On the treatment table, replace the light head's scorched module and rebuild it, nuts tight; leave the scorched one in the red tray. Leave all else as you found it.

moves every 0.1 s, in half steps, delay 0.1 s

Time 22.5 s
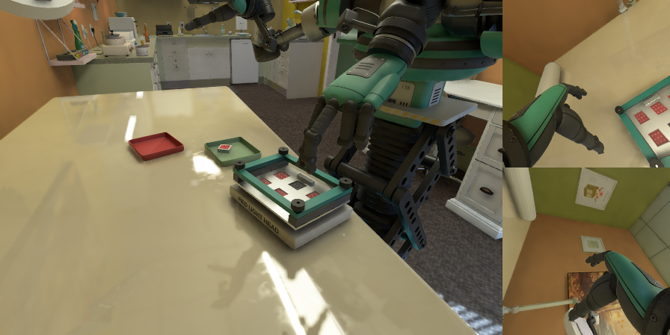C528 R471495402410520461528458414096t515488623i524605624m506606625r490540567l479539560e514520522 L532539339500600500582500557096t515512623i524395624m506394625r490460566l479461560e631491319

R522516427534476595500e477492470
R530534426537476597500e477490470
R540548428538474600500e477486470
R553560432539470605500e477482470
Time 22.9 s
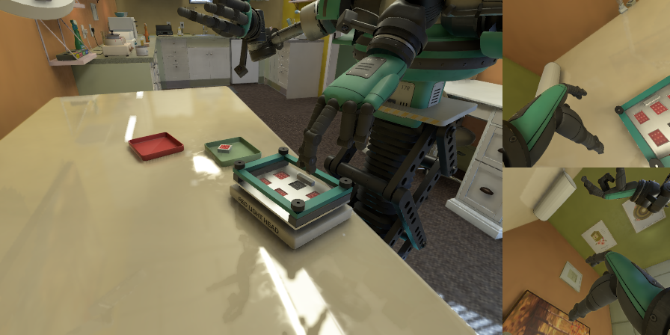C528 R477498385422471445554513417096t515488623i524605624m506606625r490540567l479539560e509518516 L532539339500600500582500557096t515512623i524395624m506394625r490460566l479461560e631491319

R566572437540464614500
R584580449538454627500
R599578467534444636500
R603572489530438638500
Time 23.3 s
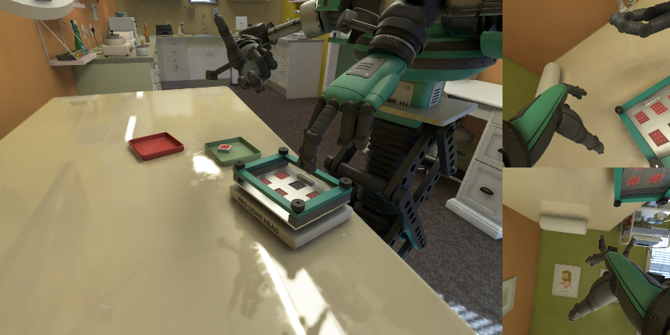C528 R495512372484446417533576444096t515488623i524605624m506606625r490540567l479539560e505514509 L532539339500600500582500557096t515512623i524395624m506394625r490460566l479461560e631491319

R592564511525436632500
R574560527522436625500
R550560537522438618500
R522558545524442612500
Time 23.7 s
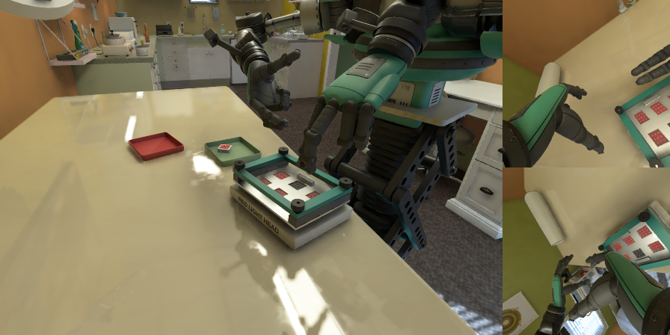C528 R517528375562487422470587461096t515488623i524605624m506606625r490540567l479539560e501506506 L532539339500600500582500557096t515512623i524395624m506394625r490460566l479461560e631491319

R496552551524448605500
R475544553526452599500
R457536551526458592500
R442524548526466584500
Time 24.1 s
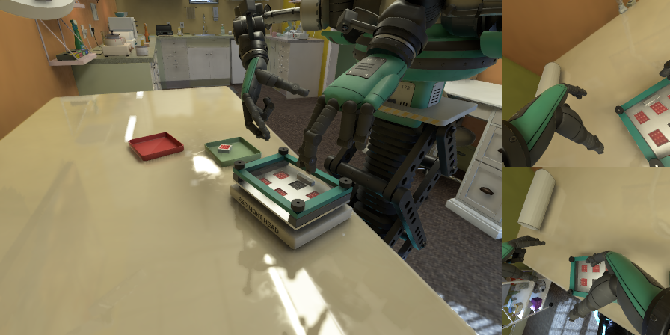C528 R515541387571554454429555455096t515488623i524605624m506606625r490540567l479539560e500499506 L532539339500600500582500557096t515512623i524395624m506394625r490460566l479461560e631491319

R436512546527472577500
R433500543527476570500
R435492540526482560500
R440484534524486553500e499490502
